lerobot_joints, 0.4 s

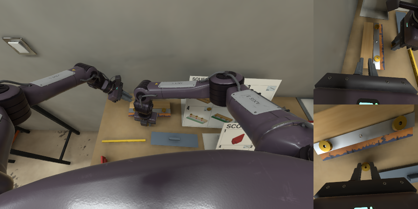R joints 62 10 -99 75 -70 -23 -7, 411 5 868, 0 -1 -100, -34 -94 1, 25. L joints 71 27 -105 56 -44 35 -153, 557 87 926, -10 -64 -77, -99 15 0, 13. Torso joints 890. Base. Head -8 60. Camera 124 -8 1583, 49 -7 -87, -14 -99 0
{"right_j1.pos": 62.2, "right_j2.pos": 9.5, "right_j3.pos": -99.0, "right_j4.pos": 75.1, "right_j5.pos": -69.5, "right_j6.pos": -23.0, "right_j7.pos": -6.7, "right_grip.pos": 22, "left_j1.pos": 71.2, "left_j2.pos": 27.2, "left_j3.pos": -104.6, "left_j4.pos": 56.1, "left_j5.pos": -44.1, "left_j6.pos": 35.1, "left_j7.pos": -152.6, "left_grip.pos": 12, "t1.pos": 889.7, "forward.pos": 0.0, "left.pos": 0.0, "turn_left.pos": 0.0, "pan.pos": -8.1, "tilt.pos": 60.0}

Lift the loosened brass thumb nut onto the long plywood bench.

{"right_j1.pos": 60.9, "right_j2.pos": 9.1, "right_j3.pos": -100.0, "right_j4.pos": 73.0, "right_j5.pos": -66.9, "right_j6.pos": -23.3, "right_j7.pos": -8.7, "right_grip.pos": 34, "left_j1.pos": 71.2, "left_j2.pos": 27.2, "left_j3.pos": -104.6, "left_j4.pos": 56.1, "left_j5.pos": -44.1, "left_j6.pos": 35.1, "left_j7.pos": -152.6, "left_grip.pos": 12, "t1.pos": 889.7, "forward.pos": 0.0, "left.pos": 0.1, "turn_left.pos": 0.0, "pan.pos": -8.2, "tilt.pos": 60.0}
